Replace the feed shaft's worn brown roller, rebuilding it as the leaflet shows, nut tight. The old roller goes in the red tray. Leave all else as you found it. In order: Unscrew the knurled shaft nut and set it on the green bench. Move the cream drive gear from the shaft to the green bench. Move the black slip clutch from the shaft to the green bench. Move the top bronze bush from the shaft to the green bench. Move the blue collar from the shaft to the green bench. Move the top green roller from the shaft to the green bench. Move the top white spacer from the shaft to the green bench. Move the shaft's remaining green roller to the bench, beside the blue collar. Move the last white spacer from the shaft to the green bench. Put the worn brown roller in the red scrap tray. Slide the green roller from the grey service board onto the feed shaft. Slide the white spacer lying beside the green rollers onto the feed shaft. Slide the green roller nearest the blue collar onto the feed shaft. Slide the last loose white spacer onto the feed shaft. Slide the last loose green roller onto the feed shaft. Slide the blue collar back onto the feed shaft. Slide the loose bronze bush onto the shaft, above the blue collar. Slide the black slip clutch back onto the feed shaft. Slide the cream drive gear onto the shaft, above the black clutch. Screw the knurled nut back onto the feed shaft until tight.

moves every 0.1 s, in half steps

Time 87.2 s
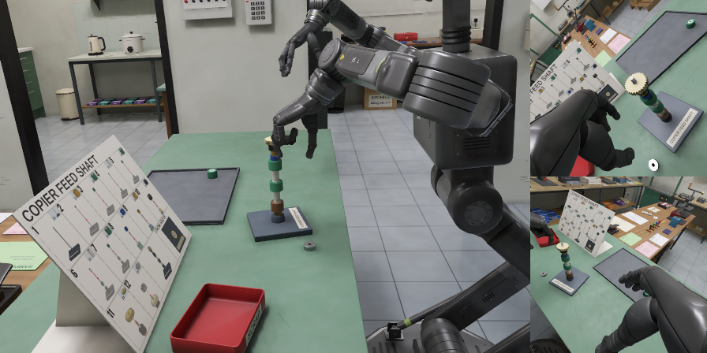C521 R528555596513591460405500469096t515488623i521606624m504606625r487607622l472604602e594547674 L511583500500600500597500478033t515487624i515421625m506457573r490460566l479461559e561539418

L469412557t500502500i500498500m500500501r500500501l500500501e461436556
L459438574e448440570
L456464581e443454575
L463488568e454470560
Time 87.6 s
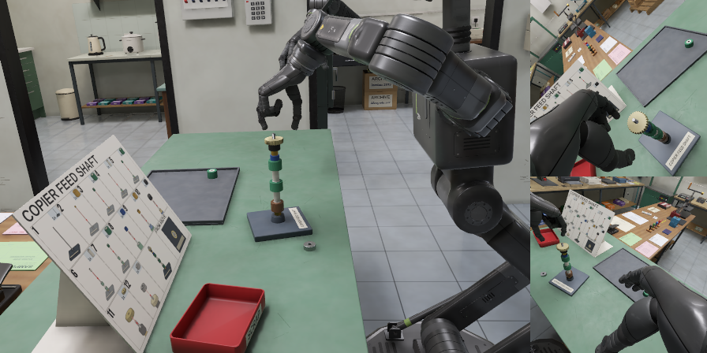C521 R528555596513591460405500469096t515488623i521606624m504606625r487607622l472604602e594547674 L504573512500600500597499478034t515487624i515419625m506457574r490460566l478461560e552528430

L475500546
L488502520
hold
hold
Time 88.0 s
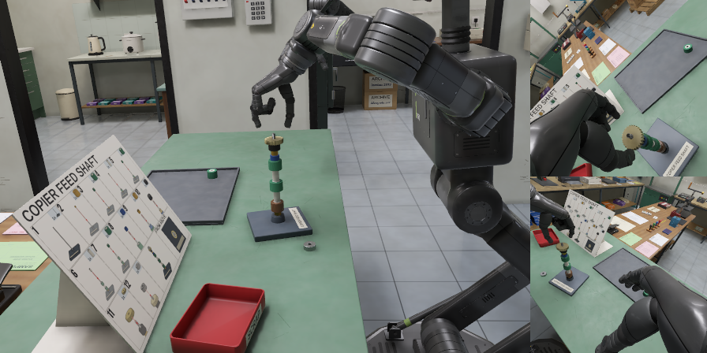C521 R528555596513591460405500469096t515488623i521606624m504606625r487607622l472604602e594547674 L501573518500600500597500478035t515488624i515419625m506457574r490460566l478461560e548526436

hold
hold
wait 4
L503506496
L503516496
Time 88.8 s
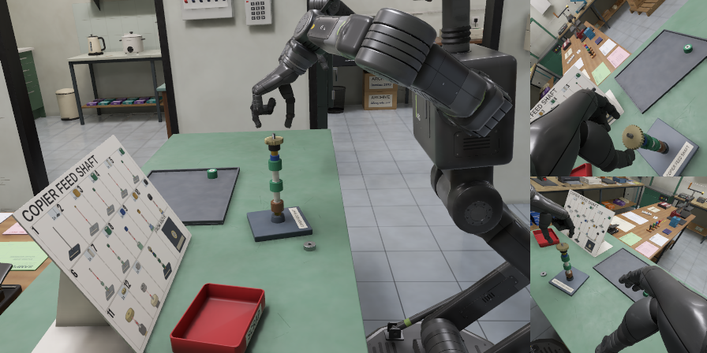C521 R528555596513591460405500469096t515488623i521606624m504606625r487607622l472604602e594547674 L501573518500600500597500478035t515488624i515419625m506457574r490460566l478461560e548526436

L503530496
L500538498
L500536498
L500524498
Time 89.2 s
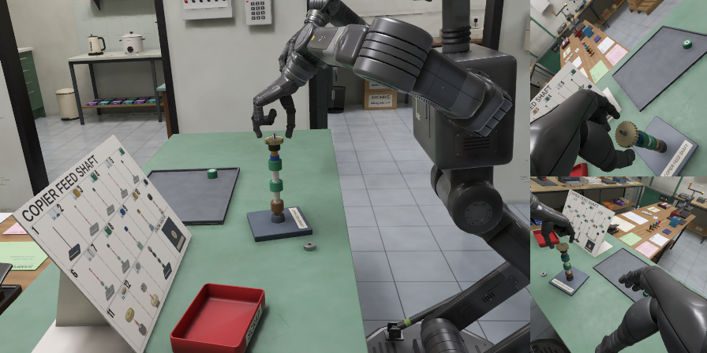C521 R528555596513591460405500469096t515488623i521606624m504606625r487607622l472604602e594547674 L501579518500600500597500478035t515488624i515419625m506457574r490460566l478461560e547529436

L502512498
hold
hold
Lt500497500i500503500
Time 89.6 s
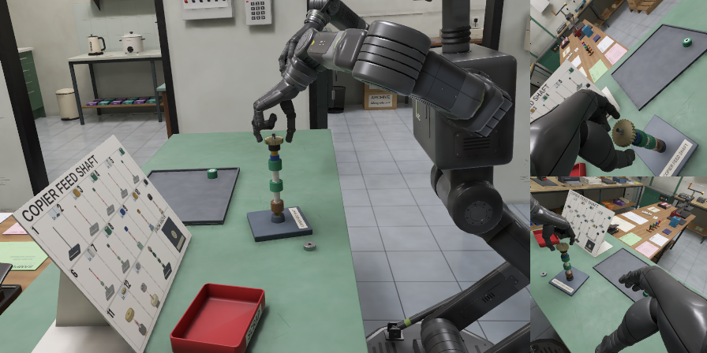C521 R528555596513591460405500469096t515488623i521606624m504606625r487607622l472604602e594547674 L501582518500600500597500478035t515488624i515419625m506457574r490460566l478461560e546530435

Lt500491500i500509500
Lt500497500i500503500r500500499l500500499
Lt501493499i501507499m500500498r500500498l501500498
Lt500497500i500500501m500499500r500500499l501500500
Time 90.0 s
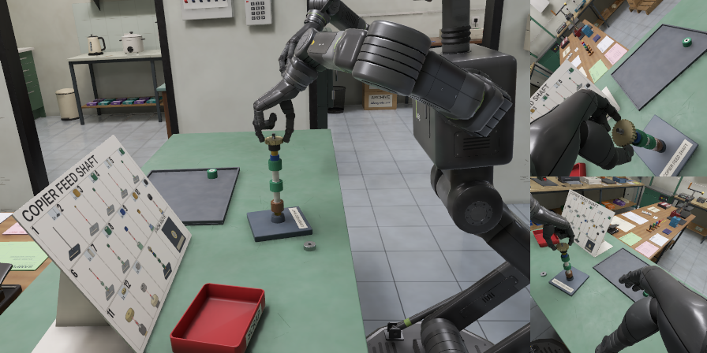C521 R528555596513591460405500469096t515488623i521606624m504606625r487607622l472604602e594547674 L501581518500600500597500478026t515482624i515425625m506456573r490460565l479461559e546530435

Lt500501500i500499500r500500501
Lt500497500i500505500m500500501r500500501
Lt500491498i501511498m500501497r500500497l500500498
Lt501485497i502515497m500500497r500500497
